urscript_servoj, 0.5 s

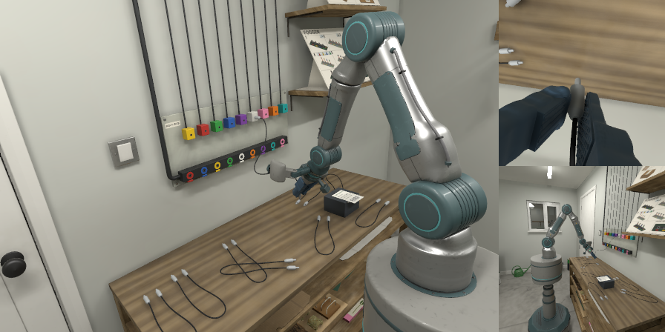R joints 21 26 134 -7 -19 5, 539 -183 194, 61 -19 -77, 31 95 1, 12. Torso joints 247. Base. Camera -93 688 716, 67 -66 -35, -72 -68 -9
servoj([0.3645, 0.4454, 2.3316, -0.1291, -0.3273, 0.0958])
rq_move(221)
set_torso([0.247])
set_base([0.000, 0.000, 0.0000])

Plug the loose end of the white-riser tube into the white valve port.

servoj([0.3539, 0.5355, 2.3719, -0.1781, -0.8444, 0.0889])
rq_move(255)
